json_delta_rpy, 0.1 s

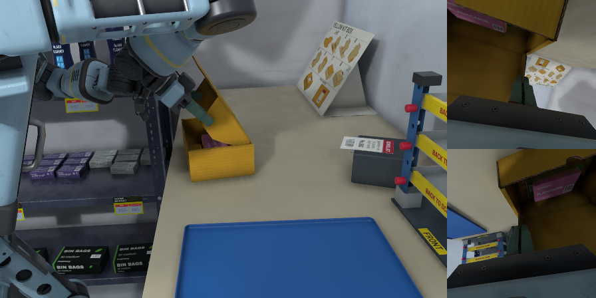R 442 -4 151, 65 -20 -73, 33 94 4, 2. L 500 195 152, 93 -19 -32, 19 98 -3, 3. Base. Camera 106 -812 454, 39 83 -40, 90 -44 -5

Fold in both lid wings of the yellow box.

{"right": {"position": {"x": -2.1, "y": 0.0, "z": -3.1}, "rotation": {"roll": -0.9, "pitch": -1.6, "yaw": 0.9}, "grip": 0.00}, "left": {"position": {"x": -2.1, "y": 0.9, "z": -3.3}, "rotation": {"roll": 0.2, "pitch": -1.8, "yaw": -0.8}, "grip": 0.00}}
